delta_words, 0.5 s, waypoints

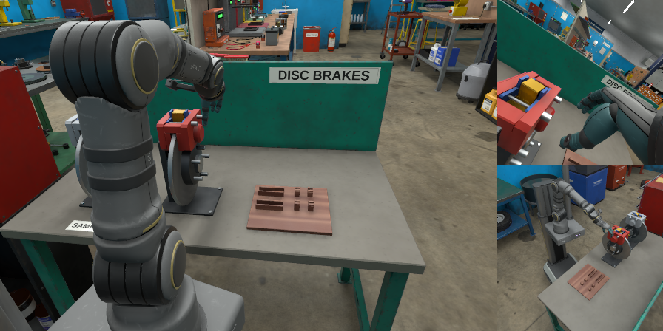R -112 298 792, -19 95 26, 27 -20 94, 56, tips 13 6 105, 18 74 106, 3 74 106. Base. Camera 1350, -2 50 87, 100 3 0

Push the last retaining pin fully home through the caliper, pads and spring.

R right 28 up 39 near 2 tipaway 1 ccw 16 tipleft 3 open 4t500498500i500501500m500502500 B500500500
